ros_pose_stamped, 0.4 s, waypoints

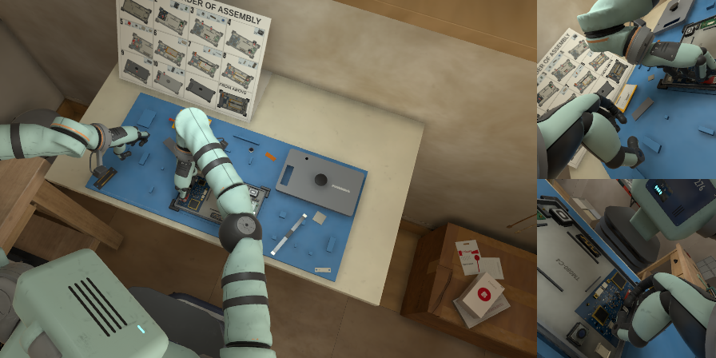R 465 90 13, 1 0 -100, -100 1 -1, 5, tips 15 27 90, 15 50 91, 6 37 54. L 484 236 94, 0 -1 -100, -91 42 0, 14, tips 14 -21 91, 14 -58 91, 5 -37 62. Base. Camera 197 -206 996, 35 10 -93, 36 -93 3
right_pose: {position: {x: 0.4648, y: 0.0896, z: 0.0129}, orientation: {x: -0.702, y: 0.712, z: -0.002, w: 0.002}}
right_gripper: {position: 0.0047}
right_thumb: {thumb_x: 0.0146, thumb_y: 0.0266, thumb_z: 0.0905}
right_index: {index_x: 0.0151, index_y: 0.0504, index_z: 0.0910}
right_middle: {middle_x: 0.0056, middle_y: 0.0375, middle_z: 0.0535}
left_pose: {position: {x: 0.4843, y: 0.2356, z: 0.0942}, orientation: {x: 0.538, y: -0.843, z: 0.003, w: 0.001}}
left_gripper: {position: 0.0142}
left_thumb: {thumb_x: 0.0143, thumb_y: -0.0206, thumb_z: 0.0906}
left_index: {index_x: 0.0142, index_y: -0.0582, index_z: 0.0913}
left_middle: {middle_x: 0.0054, middle_y: -0.0366, middle_z: 0.0622}
base: {forward: 0.0000, left: 0.0000, turn_left: 0.000}

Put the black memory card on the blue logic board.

right_pose: {position: {x: 0.4642, y: 0.0921, z: 0.0251}, orientation: {x: -0.702, y: 0.712, z: -0.002, w: 0.002}}
right_gripper: {position: 0.0071}
right_thumb: {thumb_x: 0.0156, thumb_y: 0.0255, thumb_z: 0.0905}
right_index: {index_x: 0.0146, index_y: 0.0519, index_z: 0.0914}
right_middle: {middle_x: 0.0056, middle_y: 0.0365, middle_z: 0.0566}
left_pose: {position: {x: 0.4844, y: 0.2356, z: 0.0942}, orientation: {x: 0.538, y: -0.843, z: 0.002, w: 0.000}}
left_gripper: {position: 0.0146}
left_thumb: {thumb_x: 0.0143, thumb_y: -0.0203, thumb_z: 0.0906}
left_index: {index_x: 0.0142, index_y: -0.0581, index_z: 0.0914}
left_middle: {middle_x: 0.0055, middle_y: -0.0366, middle_z: 0.0618}
base: {forward: 0.0002, left: 0.0000, turn_left: 0.000}
